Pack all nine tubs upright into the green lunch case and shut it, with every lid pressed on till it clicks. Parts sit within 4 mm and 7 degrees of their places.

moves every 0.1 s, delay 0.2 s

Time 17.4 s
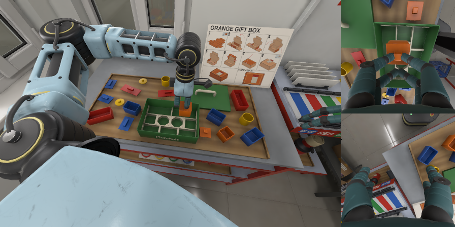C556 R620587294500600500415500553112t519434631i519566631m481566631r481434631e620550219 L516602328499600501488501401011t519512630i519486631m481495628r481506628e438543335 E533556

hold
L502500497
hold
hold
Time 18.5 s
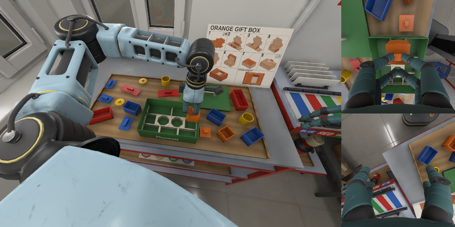C556 R620587294500600500415500553112t519434631i519566631m481566631r481434631e620550219 L519602326500600501487501401010t519513630i519486631m481495628r481506628e443543335 E533556

hold
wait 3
L499506500
L500514499
L500527499
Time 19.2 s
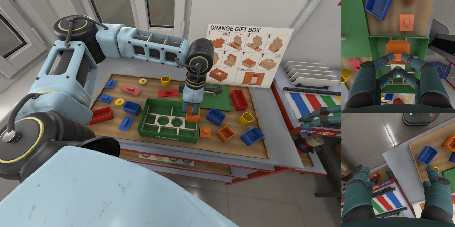C556 R620587294500600500415500553112t519434631i519566631m481566631r481434631e620550219 L519603326500600501487501401010t519513630i519486631m481495628r481506628e443543336 E533556

L500536499501500500500
L499537499
L499534499
L499527499
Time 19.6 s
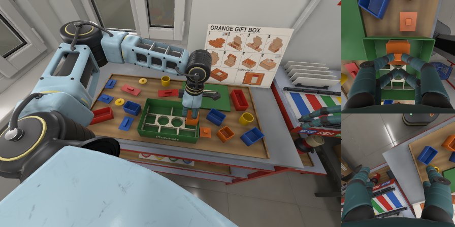C556 R620587294500600500415500553112t519434631i519566631m481566631r481434631e620550219 L519614326500600501487501401010t519513630i519486631m481495628r481506628e444547336 E533556

L499521499
L499513499
hold
hold
